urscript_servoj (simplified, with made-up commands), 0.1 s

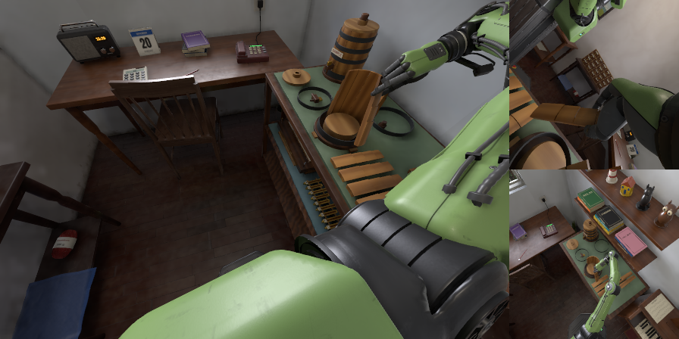R joints -34 109 43 110 40, 384 -542 1022, 35 34 -87, -10 94 33, 21, tips 15 22 124, 15 71 125, 6 45 63, -10 43 56. Torso joints 580. Base. Camera 114 -29 1322, 50 -22 -84, -41 -91 0
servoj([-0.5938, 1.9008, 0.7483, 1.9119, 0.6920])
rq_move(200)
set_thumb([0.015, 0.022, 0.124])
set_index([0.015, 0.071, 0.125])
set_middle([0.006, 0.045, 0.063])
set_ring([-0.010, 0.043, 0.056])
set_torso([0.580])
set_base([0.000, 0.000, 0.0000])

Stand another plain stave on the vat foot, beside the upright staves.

servoj([-0.6109, 1.8221, 0.6184, 1.9173, 0.6327])
rq_move(241)
set_thumb([0.017, 0.040, 0.120])
set_index([0.017, 0.055, 0.122])
set_middle([0.006, 0.044, 0.063])
set_ring([-0.010, 0.043, 0.057])
set_base([0.000, 0.000, -0.0004])
